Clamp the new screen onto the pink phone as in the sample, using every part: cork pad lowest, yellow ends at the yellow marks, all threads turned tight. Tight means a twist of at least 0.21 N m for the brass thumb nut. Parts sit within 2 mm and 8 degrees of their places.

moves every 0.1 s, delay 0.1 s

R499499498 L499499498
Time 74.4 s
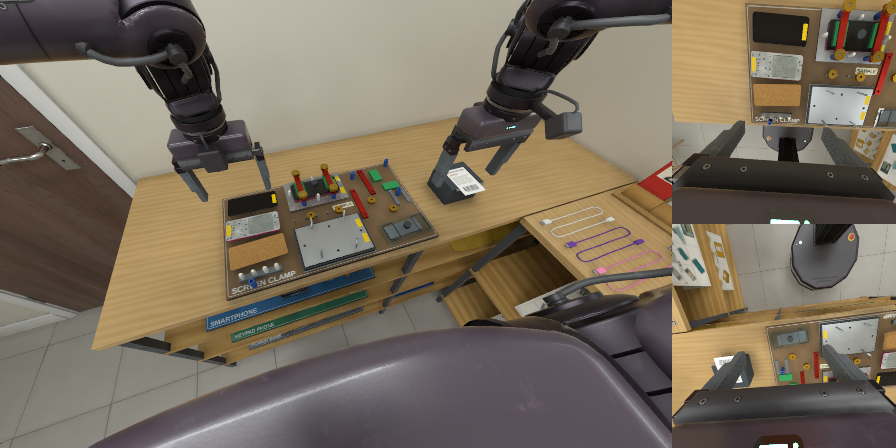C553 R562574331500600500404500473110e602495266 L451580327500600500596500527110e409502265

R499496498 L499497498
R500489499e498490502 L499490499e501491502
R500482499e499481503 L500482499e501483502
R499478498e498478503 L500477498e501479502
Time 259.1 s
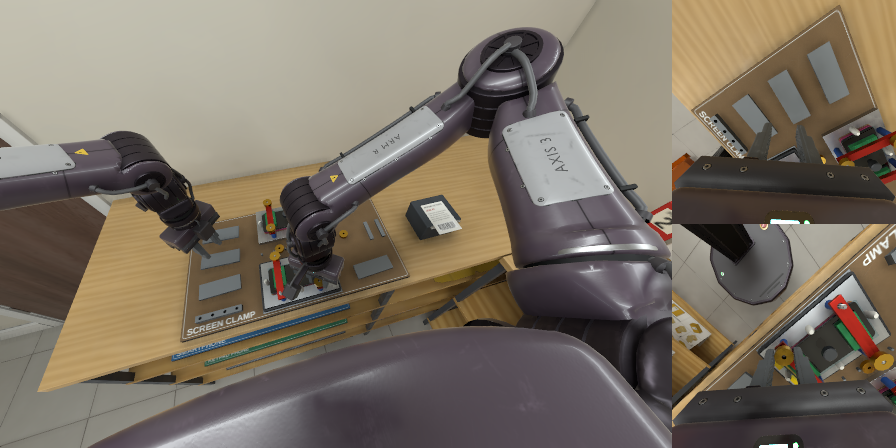C553 R490636303500600500416500554027e551531322 L419628322500600500536500593034e390524262

R501501499500559500500
R501501499500559500500
R501501499500559501500
R501501499500559501500e505512502
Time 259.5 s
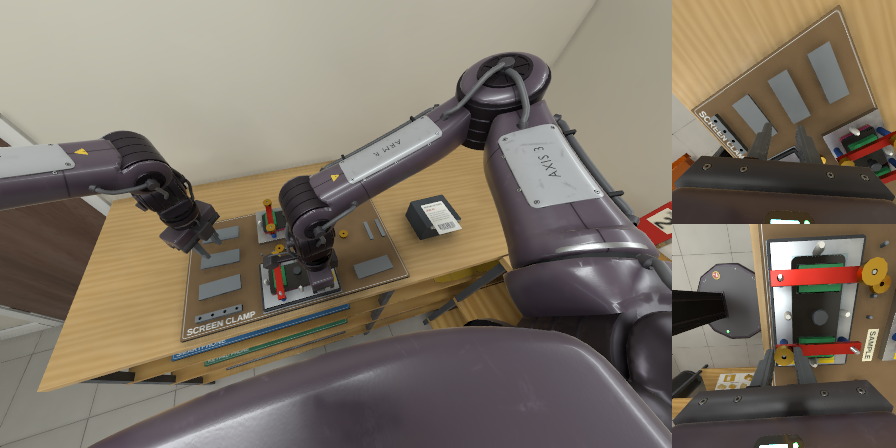C553 R490636303500600500490500599027e554538323 L419628322500600500536500593034e390524262

R501501499500559500500e501506501
R501501499500559500500e499500500
R501501499500559500500
R501501499500559500500e501503501
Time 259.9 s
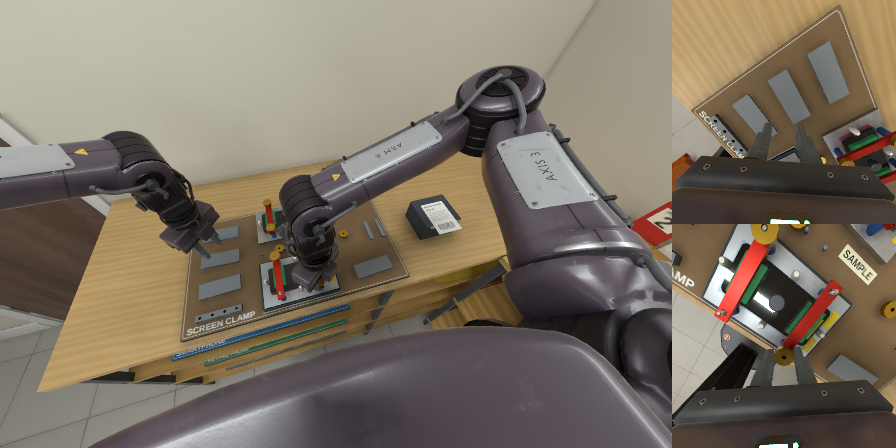C553 R490636303500600500571500570027e554539324 L419628322500600500536500593034e390524262

R501501499500559500500e499497500
R501501499500559500500e499500500
R501501499500560500500e499499500
R501501499500560500500
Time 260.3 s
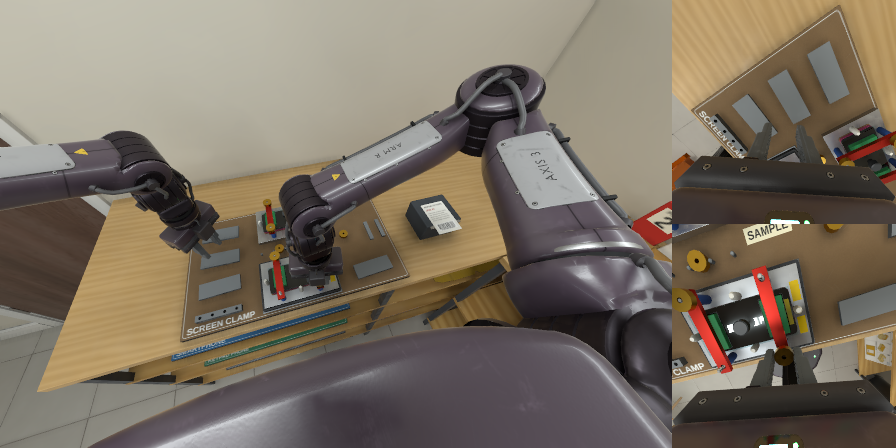C553 R490636303500600500599500488027e554538323 L419628322500600500536500593034e390524262

R501501499500559500500e499501500
R501501499500559500500e500496500
R501501499500559500500e500499500
R502501499500559500500e501497500
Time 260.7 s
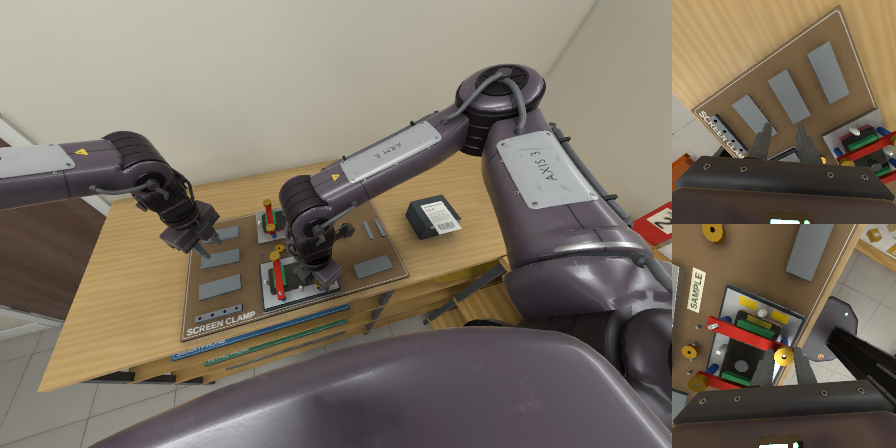C553 R490636303500600500552500415027e554538323 L419628322500600500536500593034e390524262

R502501499500559500500
R501500499500559500500e499501500
R501500499500558500500e499498500
R501500499500552500500
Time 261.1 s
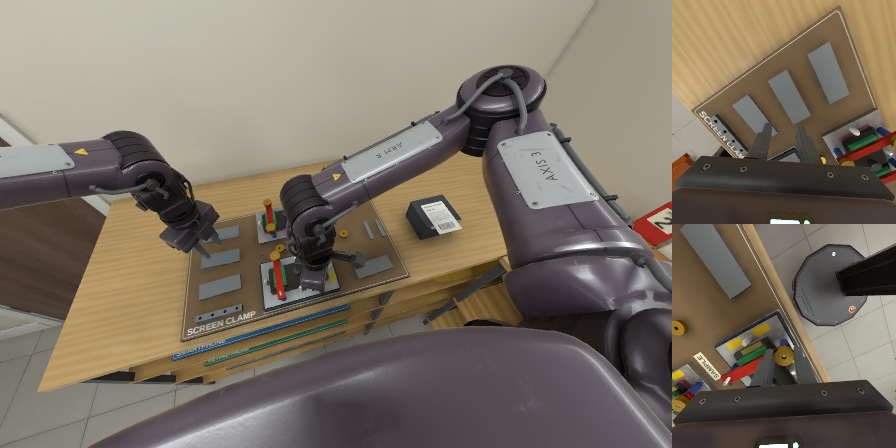C553 R490637303500600500466500406027e554538323 L419628322500600500536500593034e390524262

R502500499500543500510
R502500499500525500507
R502500499500509500500
hold
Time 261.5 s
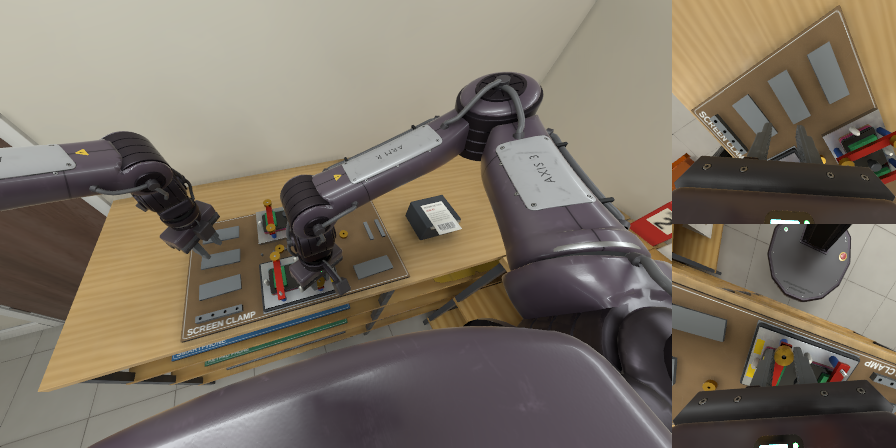C553 R490637303500600500423500436027e555541324 L420628322500600500536500593034e390524262

hold
hold
hold
hold
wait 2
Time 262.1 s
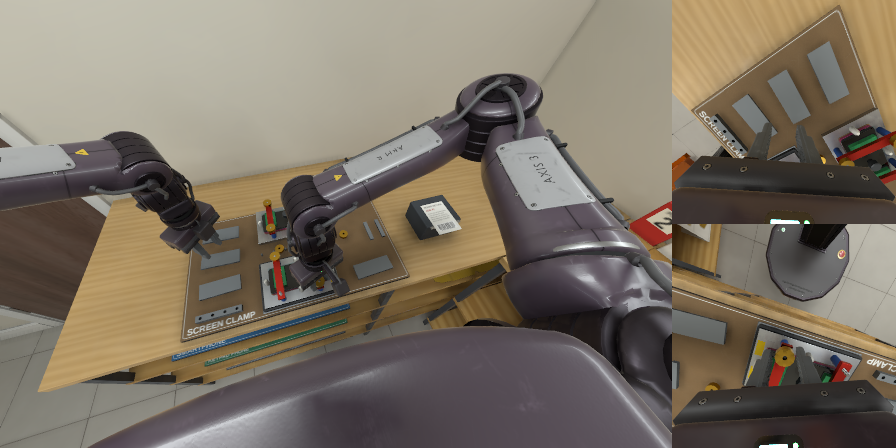C553 R490637303500600500423500436034e555541324 L419628322500600500536500593034e390524262

R500500499
hold
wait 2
R501499499500483500500e497493499
R501499499500464500500
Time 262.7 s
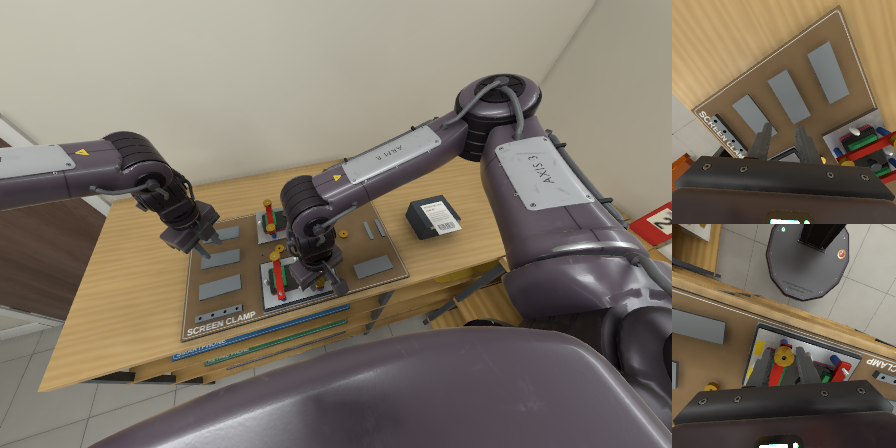C553 R490637303500600499425500433034e554540323 L419628322500600500536500593034e390524262

R501499499500453500500
R500500499500446500500e495488498
R501500499500442500500
R501499499500442500500
